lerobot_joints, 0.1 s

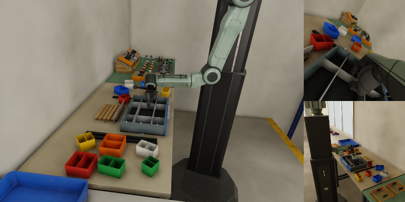R joints 72 5 81 -40 -90 97, 77 -446 46, -6 -3 -100, -98 -21 6, 12, tips 19 40 148, 31 72 150, 8 71 149, -13 50 72. Torso joints 832. Base. Camera 1214 -26 653, -85 -30 -43, -35 94 4
{"j1.pos": 72.3, "j2.pos": 5.4, "j3.pos": 81.1, "j4.pos": -40.3, "j5.pos": -90.3, "j6.pos": 97.3, "grip.pos": 10, "thumb_x.pos": 19.1, "thumb_y.pos": 40.4, "thumb_z.pos": 147.9, "index_x.pos": 30.8, "index_y.pos": 71.7, "index_z.pos": 150.0, "middle_x.pos": 7.9, "middle_y.pos": 71.1, "middle_z.pos": 149.3, "ring_x.pos": -13.4, "ring_y.pos": 50.5, "ring_z.pos": 72.0, "t1.pos": 832.0, "forward.pos": 0.0, "left.pos": 0.0, "turn_left.pos": 0.0}

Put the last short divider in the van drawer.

{"j1.pos": 72.3, "j2.pos": 5.2, "j3.pos": 82.4, "j4.pos": -40.3, "j5.pos": -91.1, "j6.pos": 96.7, "grip.pos": 12, "thumb_x.pos": 19.1, "thumb_y.pos": 39.9, "thumb_z.pos": 149.0, "index_x.pos": 30.8, "index_y.pos": 72.5, "index_z.pos": 150.0, "middle_x.pos": 7.8, "middle_y.pos": 71.0, "middle_z.pos": 149.3, "ring_x.pos": -13.4, "ring_y.pos": 49.5, "ring_z.pos": 78.0, "t1.pos": 832.0, "forward.pos": 0.1, "left.pos": 0.0, "turn_left.pos": 0.0}
